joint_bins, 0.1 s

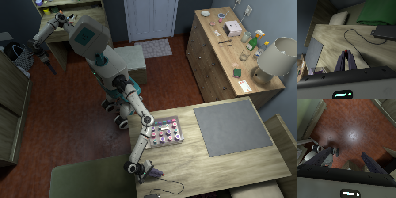R joints -15 124 29 107 -55 90 -150, 381 -355 251, 0 0 -100, 0 -100 0, 128. L joints 46 86 -55 63 -133 99 62, 211 824 86, -53 52 -67, 82 10 -57, 11. Torso joints 303. Base. Camera 368 903 1375, -32 -39 -86, -77 64 -1

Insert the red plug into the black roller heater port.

128 128 128 128 128 128 128 255 129 130 129 131 130 130 114 0 128 128 128 128
